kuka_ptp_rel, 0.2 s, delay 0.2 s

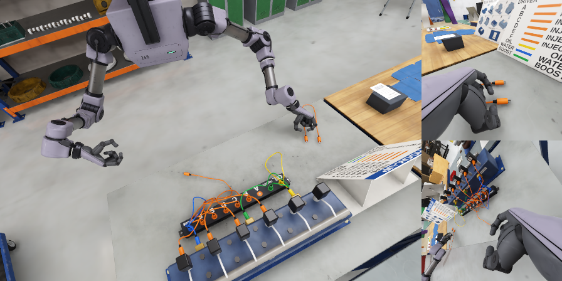R joints 20 31 108 92 -100 69, 455 -200 273, -48 86 -18, 67 23 -71, 12, tips 16 27 108, 23 65 109, 5 43 74, -11 40 66, -27 38 59. L joints -32 53 92 0 -43 136, 360 635 35, 52 -10 -85, -6 -100 8, 12, tips 16 -27 108, 23 -66 109, 5 -44 74, -11 -40 66, -27 -38 59. Torso joints 500. Base. Camera 976 189 893, -61 -3 -79, 12 98 -13

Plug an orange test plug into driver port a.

R: PTP_REL {A1 -0.18, A2 -0.04, A3 0.17, A4 -0.02, A5 0.08, A6 0.06}
R: GRIP(12.3)
L: PTP_REL {A1 2.68, A2 -2.44, A3 -3.11, A4 -0.75, A5 1.21, A6 -2.55}
L: GRIP(12.5)
